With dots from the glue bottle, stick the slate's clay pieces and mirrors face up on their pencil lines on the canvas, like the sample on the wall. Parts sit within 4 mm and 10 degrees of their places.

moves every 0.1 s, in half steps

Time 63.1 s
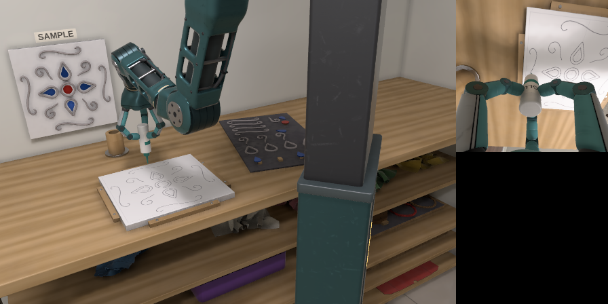C523 R438600521501600500508500400025t500477636i517510636m483510636e481559455

R504510501i495495496m506494496
R504514501i495495496m506494496
R503514499i495495496m506494496
R504502499i495495496m506494496
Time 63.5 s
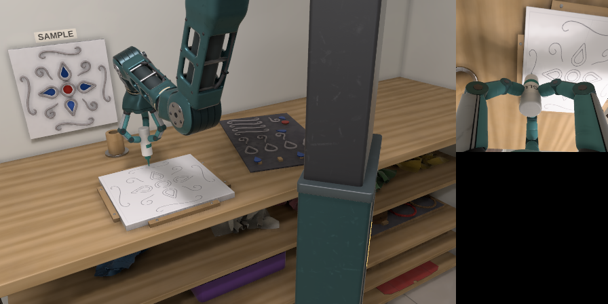C523 R438603521501600499508499400025t500477636i517510636m483510636e482560455

R508488502501500503500i495495496m506494496
R529486509i495495496m506494496
R550492514500500500500i495495496m506494495
R542498513i495495496m506494495
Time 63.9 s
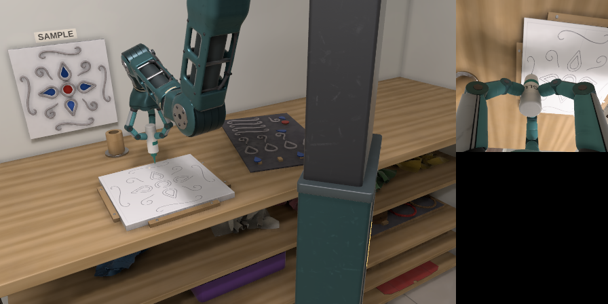C523 R444601523500600500508500400025t500477636i517510636m483510636e485560454

R523504507i495495496m506494495
R508512502i495495496m505494496
R502514501i495495496m505494496
R501502498i495495496m505494496
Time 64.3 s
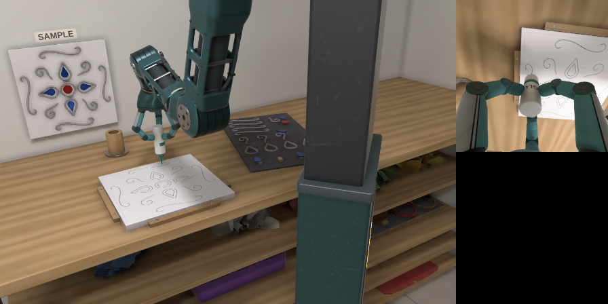C523 R447603524500600500508500400025t500477636i517510636m483510636e486561454

R506488496t500505497i495495496m505494496
R528486484i495495496m505494496
R549492472i495495496m505494496
R542498474i495495496m505494496
